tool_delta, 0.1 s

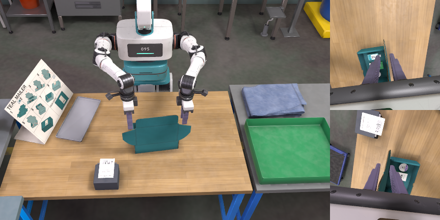R -147 1227 1019, 3 99 -15, -16 15 98, 28. L 123 1228 1059, -1 100 2, 15 2 -99, 29. Base. Camera 1491, 2 74 67, 100 -2 0

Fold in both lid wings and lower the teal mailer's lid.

R500500500500500500500 L500500501500500500500 B500500500
